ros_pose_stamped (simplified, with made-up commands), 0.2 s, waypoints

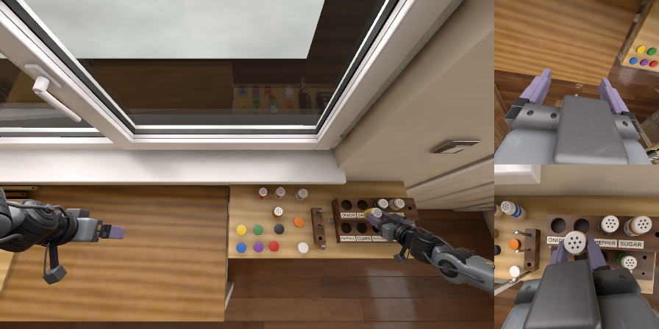R 333 -482 156, 54 12 -83, 21 -98 0, 40. L 254 388 386, 0 0 -100, 0 -100 0, 94. Base. Head 0 69. Camera 216 0 987, 36 0 -93, 0 -100 0
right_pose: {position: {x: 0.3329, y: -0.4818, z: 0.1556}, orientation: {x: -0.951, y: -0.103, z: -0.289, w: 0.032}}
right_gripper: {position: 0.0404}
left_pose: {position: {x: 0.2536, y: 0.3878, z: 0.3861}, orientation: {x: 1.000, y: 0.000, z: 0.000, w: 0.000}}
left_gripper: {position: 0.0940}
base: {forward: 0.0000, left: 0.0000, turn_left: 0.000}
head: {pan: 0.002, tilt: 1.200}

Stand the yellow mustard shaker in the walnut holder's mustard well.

right_pose: {position: {x: 0.3051, y: -0.5276, z: 0.1374}, orientation: {x: -0.956, y: -0.025, z: -0.291, w: 0.008}}
right_gripper: {position: 0.0286}
left_pose: {position: {x: 0.2537, y: 0.3878, z: 0.3862}, orientation: {x: 1.000, y: 0.000, z: 0.000, w: 0.000}}
base: {forward: 0.0001, left: -0.0002, turn_left: 0.000}
